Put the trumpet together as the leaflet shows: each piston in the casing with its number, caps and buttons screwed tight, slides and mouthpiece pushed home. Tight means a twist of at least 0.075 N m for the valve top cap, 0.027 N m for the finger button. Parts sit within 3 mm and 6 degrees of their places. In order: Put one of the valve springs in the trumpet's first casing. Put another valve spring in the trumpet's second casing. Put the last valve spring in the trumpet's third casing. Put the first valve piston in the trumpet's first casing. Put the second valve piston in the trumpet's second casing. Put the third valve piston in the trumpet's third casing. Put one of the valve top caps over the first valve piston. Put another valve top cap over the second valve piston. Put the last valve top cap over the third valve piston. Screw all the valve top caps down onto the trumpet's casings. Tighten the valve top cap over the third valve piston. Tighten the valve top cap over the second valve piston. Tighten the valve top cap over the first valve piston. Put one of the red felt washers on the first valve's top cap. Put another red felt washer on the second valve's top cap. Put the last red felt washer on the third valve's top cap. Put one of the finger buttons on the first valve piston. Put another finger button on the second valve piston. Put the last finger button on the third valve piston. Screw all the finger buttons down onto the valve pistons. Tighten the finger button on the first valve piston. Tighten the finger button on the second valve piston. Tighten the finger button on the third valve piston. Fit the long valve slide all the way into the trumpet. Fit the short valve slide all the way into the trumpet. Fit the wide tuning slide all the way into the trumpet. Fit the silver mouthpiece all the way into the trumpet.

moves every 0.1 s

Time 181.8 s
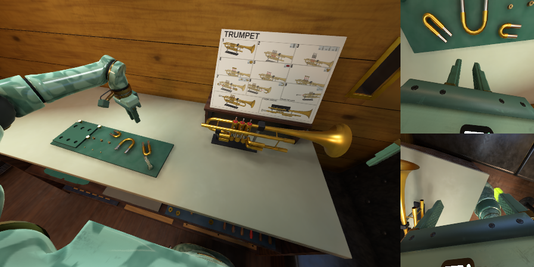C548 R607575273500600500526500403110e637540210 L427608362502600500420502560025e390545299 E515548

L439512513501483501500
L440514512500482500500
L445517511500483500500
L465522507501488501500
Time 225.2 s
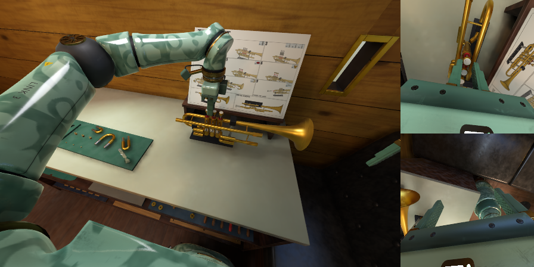C548 R607575273500600500526500403110e637540210 L512585346501600500527500596021e445530318 E515548

L475500505
L479500501
L493500493
L511499490
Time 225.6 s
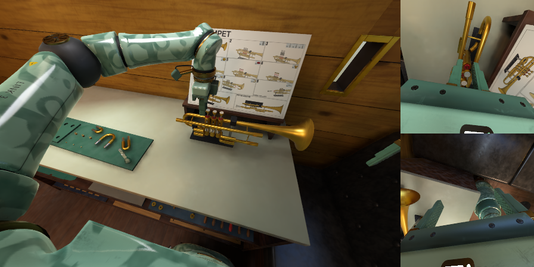C548 R607575273500600500526500403110e638540210 L506585346501600500527500596021e438530318 E515548

L525499490
L532499489
L532498489
L532498489
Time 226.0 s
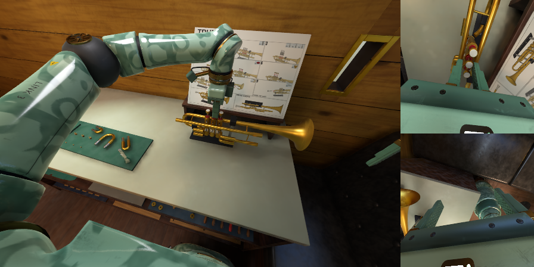C548 R607575273500600500526500403110e637540210 L519585342501600500527500596022e448529318 E515548

L530499490
L521499497
L507499505
L489500509
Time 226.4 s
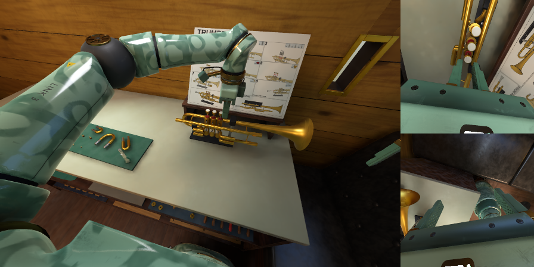C548 R607575273500600500526500403110e637540210 L525585343501600500527500596021e457529317 E515548

L475500509
L468500509e471504504
L468500509e470502502
L468500509e472500501
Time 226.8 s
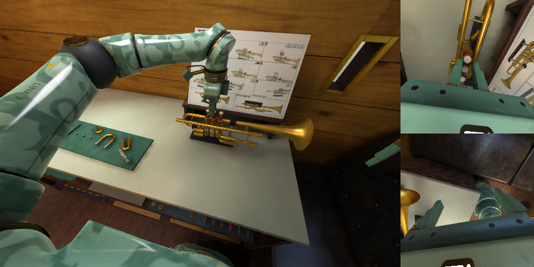C548 R607575273500600500526500403110e637540210 L513585347501600500527500596021e446530318 E515548

L470500507
L479500500
L492500493
L511499490
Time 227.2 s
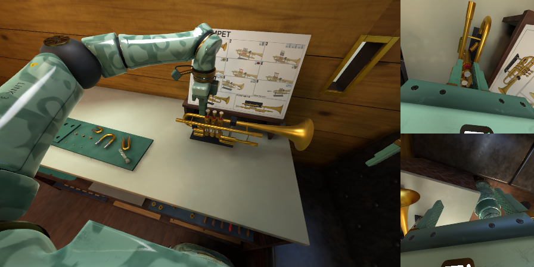C548 R607575273500600500526500403110e638540210 L506585346501600500527500596021e438530318 E515548

L525499490
L532499489
L532499489
L532499489
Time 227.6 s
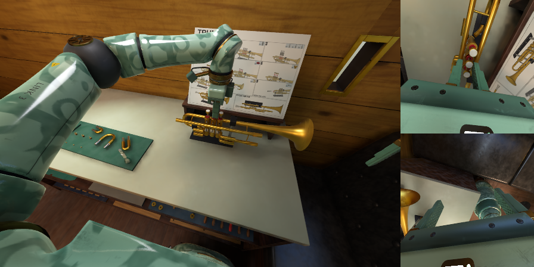C548 R607575273500600500526500403110e637540210 L519585343501600500527500596022e448530318 E515548

L530499490
L521499497
L507499505
L489499509
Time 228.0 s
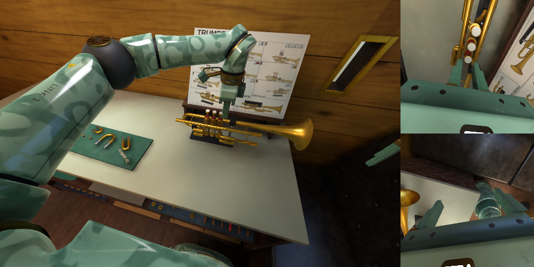C548 R607575273500600500526500403110e637540211 L525585343501600500527500596021e456530317 E515548

L475500509
L469500509
L467500509
L468500509
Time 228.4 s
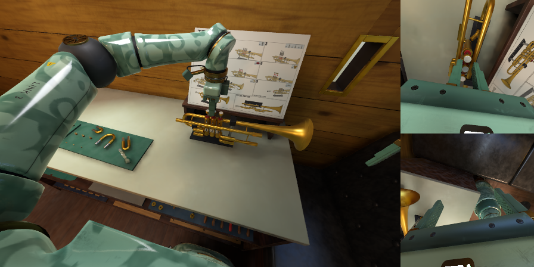C548 R607575273500600500526500403110e637540210 L512585347501600500527500596021e446530318 E515548

L469500508
L479500500
L493500493
L511499490
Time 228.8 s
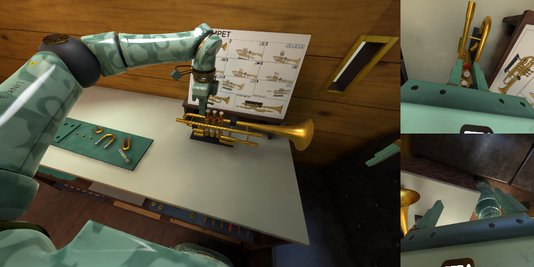C548 R607575273500600500526500403110e638540210 L506585347501600500527500596021e438530318 E515548

L523499491
L520499492
hold
hold
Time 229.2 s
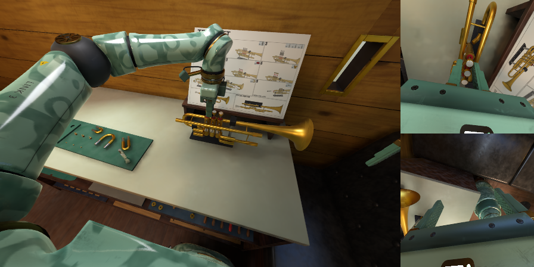C548 R607575273500600500526500403110e637540210 L512585344501600500527500596022e443529318 E515548

hold
hold
L514499494
L527499491e523504499
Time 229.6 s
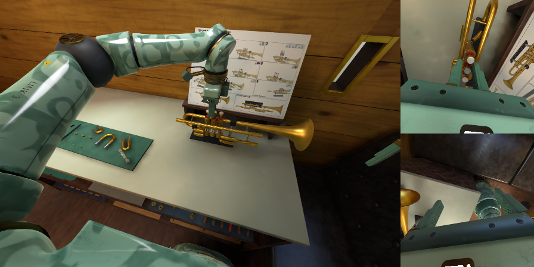C548 R607575273500600500526500403110e638540210 L516585344501600500527499596022e445529318 E515548

L533499488
L531499490
L521499497
L508500504
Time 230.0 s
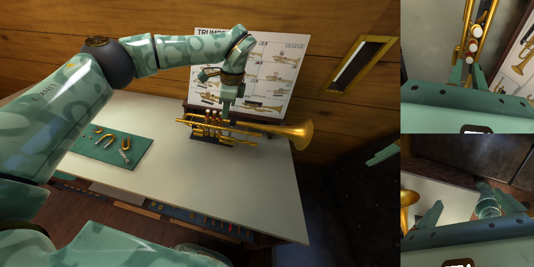C548 R607575273500600500526500403110e637540210 L526585342501600500527500596021e456530317 E515548

L490500509
L475500509
L468500509
L467500509
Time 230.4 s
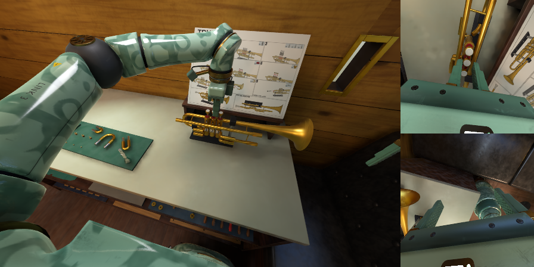C548 R607575273500600500526500403110e637540210 L516585346501600500527500596021e449530318 E515548

L467500509
L470500508500498500508
L484500503500488500500
L500500497500477500500
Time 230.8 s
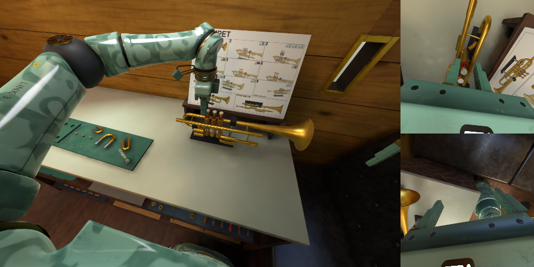C548 R607575273500600500526500403110e638540210 L507585348502600500519499598029e439530318 E515548

L508500494500472501500
L509500494499473501500
L505500497500483500500
L501499499500494500480
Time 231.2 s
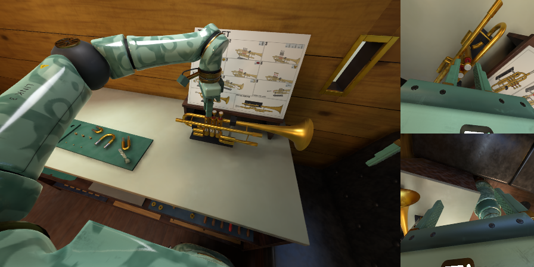C548 R607575273500600500526500403110e637540210 L510585346501600500484500599029e441531318 E515548

hold
hold
hold
L500500499500503500500
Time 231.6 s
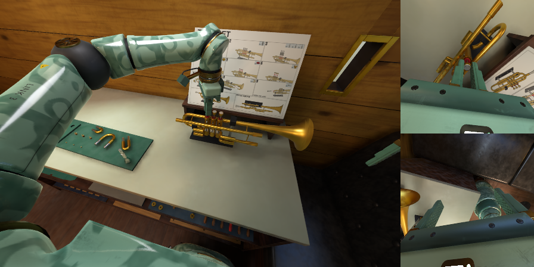C548 R607575273500600500526500403110e637540210 L510585346501600500484500599015e442531318 E515548

L500500499500517499493
L500499499500533499500e499499500
L500499499500541500500
L500499500500539500500
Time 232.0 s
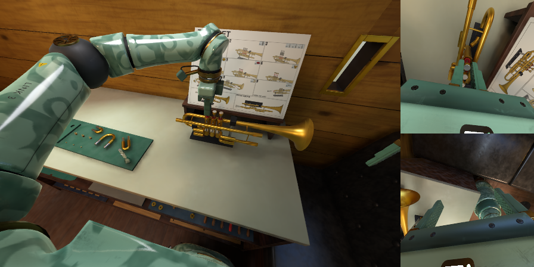C548 R607575273500600500526500403110e637540210 L510585346501600500532500595015e442530318 E515548

L500499499500525500500
hold
hold
hold
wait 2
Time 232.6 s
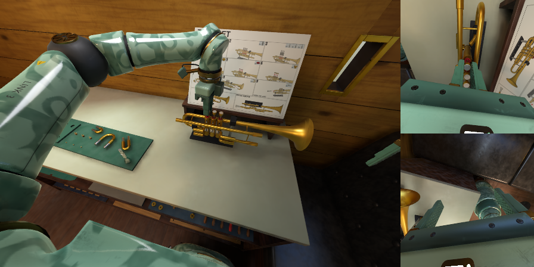C548 R607575273500600500526500403110e637540210 L510585346501600500545500590015e442529318 E515548

hold
hold
L500499499500516500500
L500499499500529500500
L499499499500521500500
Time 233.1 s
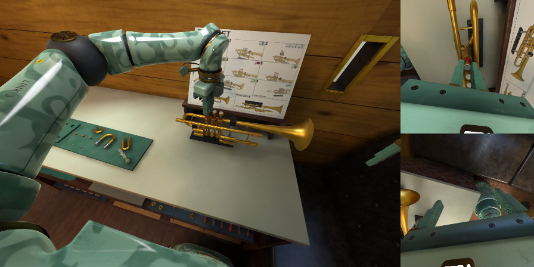C548 R607575273500600500526500403110e637540210 L510585346501600500558499582015e442528318 E515548

L499499499500508500500
hold
hold
L500499499500490500500
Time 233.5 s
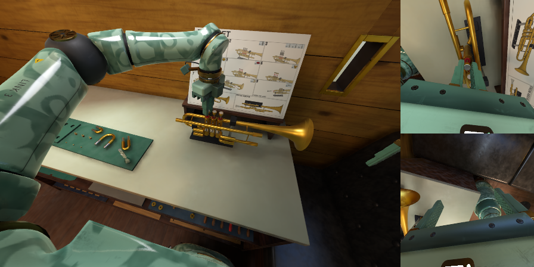C548 R607575273500600500526500403110e637540210 L510585346501600500567499574015e442528318 E515548

L500499499500482500500
L500499499500486500500
L500499499500495500514
hold
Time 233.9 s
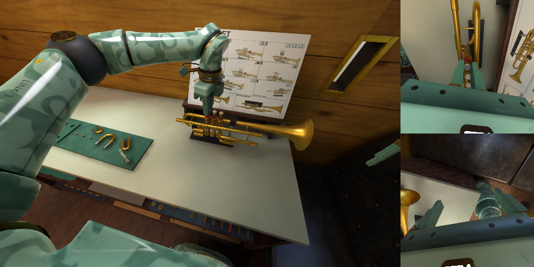C548 R607575273500600500526500403110e637540210 L510585346501600500553499585023e442528318 E515548

hold
hold
L500500500500497500500
L505500498500480500500
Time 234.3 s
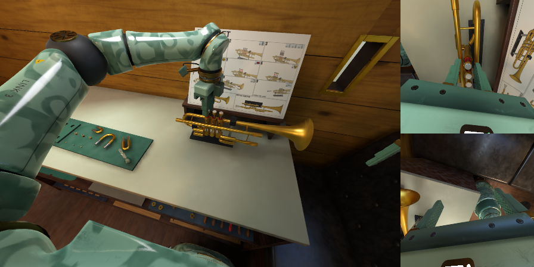C548 R607575273500600500526500403110e637540210 L510585346501600500552499585029e442528318 E515548

L511500497500462500500
L514499496500453500500
L513499496500455500500e512510501
L507500497500472500500e507509501
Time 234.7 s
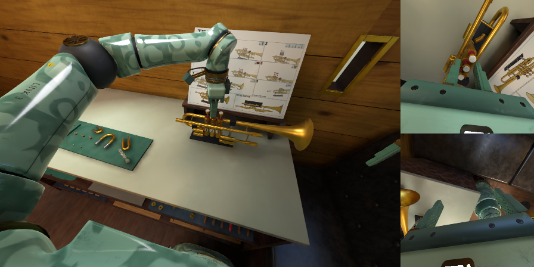C548 R607575273500600500526500403110e637540210 L515585345501600500493500600029e446531318 E515548

L502500498500490500481e502503500
hold
hold
L500500500500500500500
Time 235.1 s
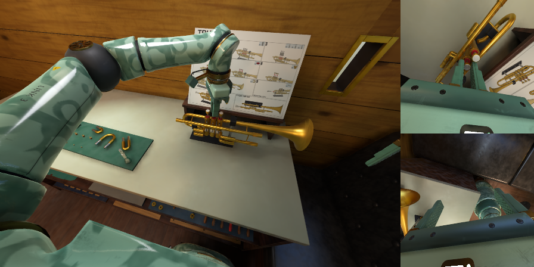C548 R607575273500600500526500403110e637540210 L516585344501600500484500599015e447532318 E515548

L500500500500503500500
L500499499500517499494
L500499499500533499500
L500499499500541500500
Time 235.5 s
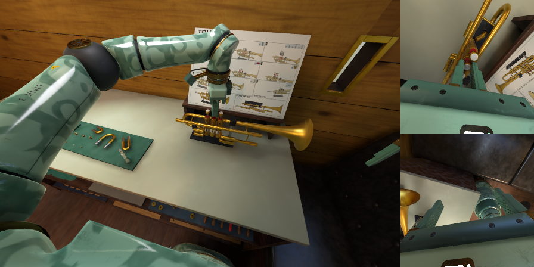C548 R607575273500600500526500403110e637540210 L516585344501600500501500600015e447531318 E515548

L500499499500539500500
L500499499500525500500
hold
hold
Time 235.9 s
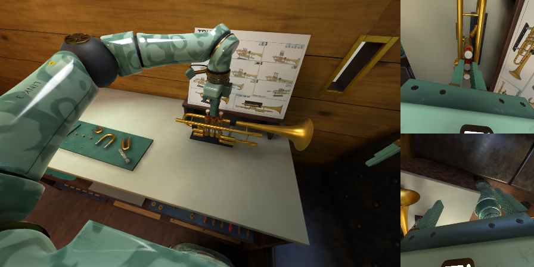C548 R607575273500600500526500403110e637540210 L516585344501600500545499590015e447529318 E515548

hold
L500499499500490500500
L500499499500482500500
L500500499500487500500
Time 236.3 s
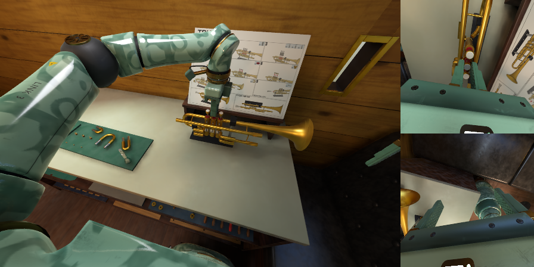C548 R607575273500600500526500403110e637540210 L516585344501600500532500595015e447530318 E515548

L500500499500495500514
hold
hold
hold
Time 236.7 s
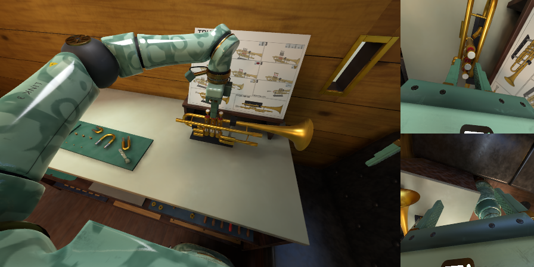C548 R607575273500600500526500403110e637540210 L516585344501600500528500596029e447530318 E515548

L500499500500498500500
L505499499500487500500
L511499497500476500500
L514500495500472500500
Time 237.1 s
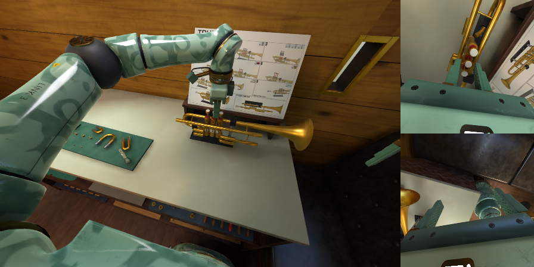C548 R607575273500600500526500403110e637540210 L518585344501600500510500600029e449530318 E515548

L513500496500473500500
L507499498500483500500
L502499499500493500481
hold
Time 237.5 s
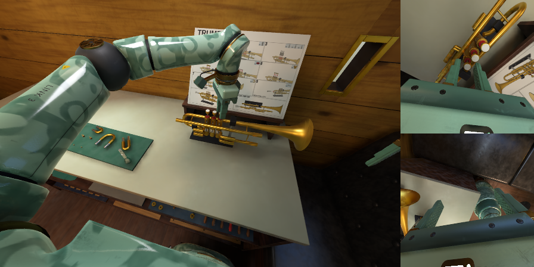C548 R607575273500600500526500403110e637540210 L522585343501600500483500599017e453531317 E515548

hold
hold
L500500500500504500500
L500500500500518499494
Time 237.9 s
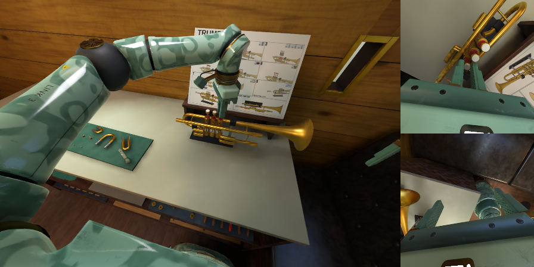C548 R607575273500600500526500403110e637540210 L522585343501600500485500599015e453531317 E515548

L500499499500533499500
L499499499501540500500
L500499499501539500500
L500499499500525500500
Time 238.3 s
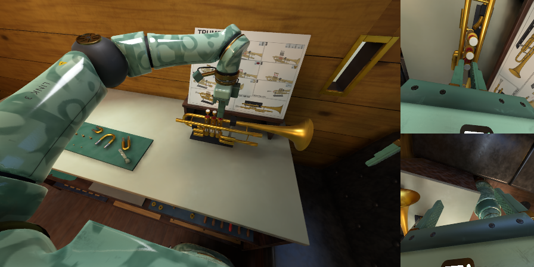C548 R607575273500600500526500403110e637540210 L522585343501600501531499595015e452529317 E515548

Le499502500
hold
hold
L500499499500490500500
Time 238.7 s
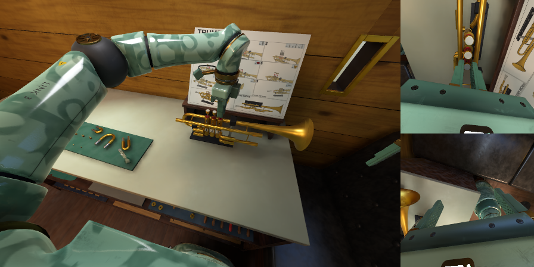C548 R607575273500600500526500403110e637540210 L522585343501600500544499590015e452529317 E515548

L500500499500482500500
L500500499500486500500
L499500499499495500514
hold
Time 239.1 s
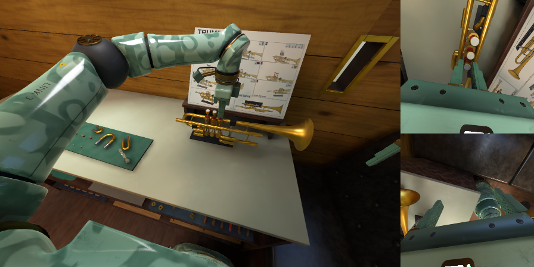C548 R607575273500600500526500403110e637540210 L522585343501600500528499596017e452530317 E515548

L500499500500500500500
hold
L500498500
L499489500500498500500
L498478499500495500500
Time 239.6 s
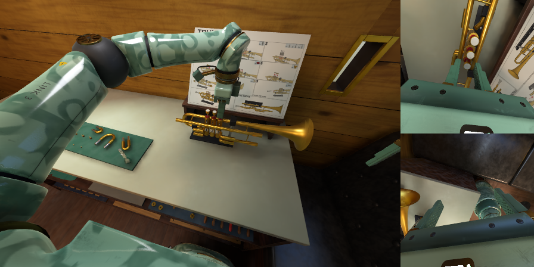C548 R607575273500600500526500403110e637540210 L522583343501600500527500596029e453529317 E515548

L493472499500487500500
L485475499500478500519
L471493500500474500500
L458512500500473500500
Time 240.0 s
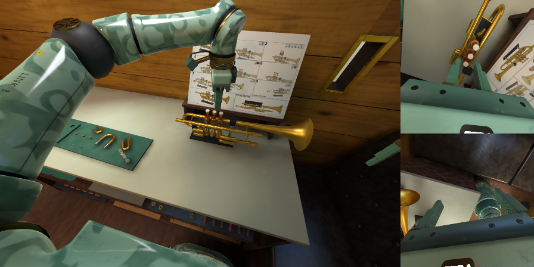C548 R607575273500600500526500403110e637540210 L515575343501600500499500600029e446524317 E515548

L450522500499472500500
L448523499499472500500e450522498
L449523499500472500500
L449523499500472500500
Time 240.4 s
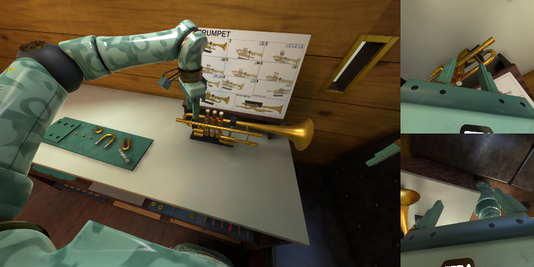C548 R607575273500600500526500403110e637540210 L496583343502600500463500593048e424533316 E515548

L449523499499471501500
L449523499499471501500
L449523499500472501500
L448523499500472500500
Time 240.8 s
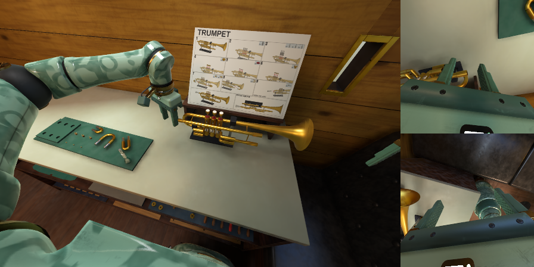C548 R607575273500600500526500403110e637540210 L472594343501600501424501565048e405540309 E515548

L449522499499472500500
L450522499499472500500
L450523500500472501500
L449523500500472501500
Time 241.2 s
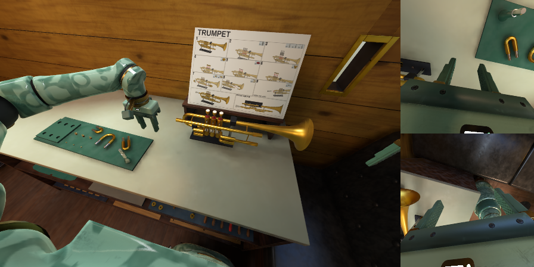C548 R607575273500600500526500403110e637540210 L450605343502600500404501527048e391545299 E515548

L449522499500472501500
L450522499500472500500
L450522499500472500500
L452522500500474501500
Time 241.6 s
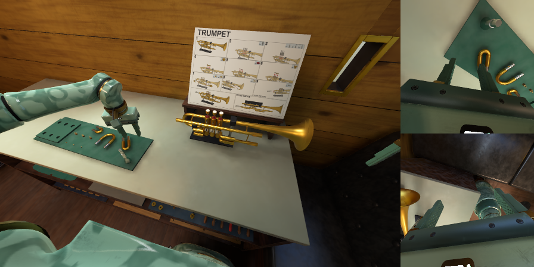C548 R607575273500600500526500403110e637540210 L430613344502600500401502490048e380548288 E515548

L466522500500481501500
L481520499500490500500
L493512499500496500500
hold
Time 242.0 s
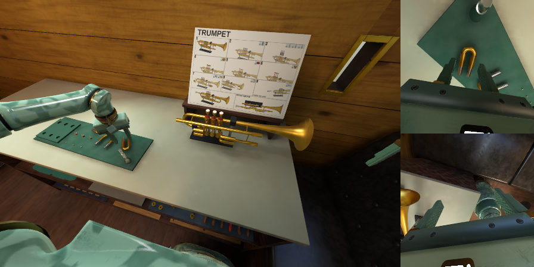C548 R607575273500600500526500403110e637540210 L418623344502600500406501466048e378549284 E515548

hold
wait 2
L500500500
L501500501
hold
